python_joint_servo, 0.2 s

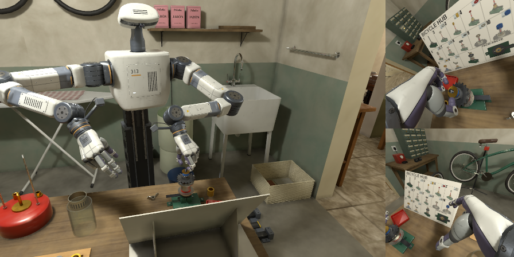R joints 93 77 -104 122 -120 34 -98, 524 -235 1048, 9 56 -82, 99 -17 0, 96, tips 15 -11 124, 24 102 126, 6 105 125, -10 40 66, -21 39 59. L joints 66 25 -87 113 30 -95 95, 497 34 935, 0 0 -100, -99 -17 0, 22, tips 16 -21 108, 17 -72 107, 6 -44 74, -10 -40 66, -22 -39 59. Torso joints 760. Base. Camera 1230 -329 1470, -81 44 -40, 47 88 1
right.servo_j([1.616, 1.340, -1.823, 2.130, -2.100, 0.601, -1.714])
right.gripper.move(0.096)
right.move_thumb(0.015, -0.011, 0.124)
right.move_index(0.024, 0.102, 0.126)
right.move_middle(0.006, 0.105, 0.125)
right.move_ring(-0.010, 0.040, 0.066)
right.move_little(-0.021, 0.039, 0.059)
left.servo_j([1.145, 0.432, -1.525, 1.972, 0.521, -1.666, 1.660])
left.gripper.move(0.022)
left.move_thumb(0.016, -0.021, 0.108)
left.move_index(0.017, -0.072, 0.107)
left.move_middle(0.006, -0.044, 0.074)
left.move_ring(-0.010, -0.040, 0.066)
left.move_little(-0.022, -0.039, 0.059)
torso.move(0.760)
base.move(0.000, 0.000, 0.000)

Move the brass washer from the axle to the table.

right.servo_j([1.617, 1.340, -1.823, 2.129, -2.099, 0.601, -1.716])
right.move_index(0.024, 0.103, 0.125)
right.move_ring(-0.010, 0.041, 0.066)
left.servo_j([1.123, 0.447, -1.541, 1.949, 0.491, -1.626, 1.656])
left.gripper.move(0.024)
left.move_thumb(0.016, -0.017, 0.107)
left.move_index(0.016, -0.074, 0.108)
left.move_middle(0.006, -0.043, 0.074)
left.move_little(-0.021, -0.039, 0.059)
